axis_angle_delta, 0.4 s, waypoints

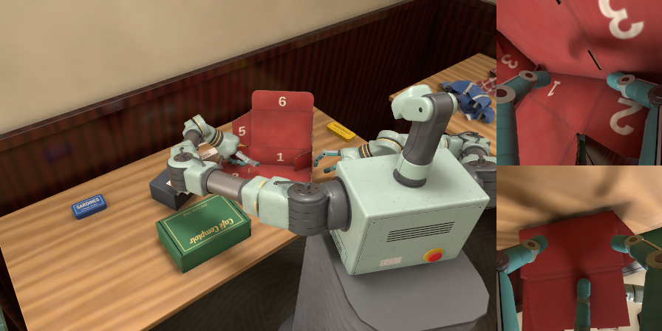R 405 27 858, 28 74 -61, -57 64 51, 76, tips 0 -51 147, 44 25 147, -29 24 144. L 554 242 828, -2 -77 -64, 25 62 -75, 76, tips 0 45 145, 40 -23 147, -40 -24 147. Base. Camera -541 458 1796, 73 -14 -67, -18 -98 0

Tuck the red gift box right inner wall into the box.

right position: 4.9 0.9 -0.2; rotation: -0.31 0.44 -0.84 11.6; gripper: 10.1; thumb: 0.0 0.0 0.0; index: 0.0 0.0 0.0; middle: -3.6 1.2 0.1
left position: -0.4 -0.4 -1.3; rotation: 0.23 0.89 -0.40 1.1; gripper: 9.5; thumb: 0.0 2.6 0.0; index: 0.0 0.0 0.0; middle: -0.1 0.0 0.0
base: 0.0 0.0 0.0
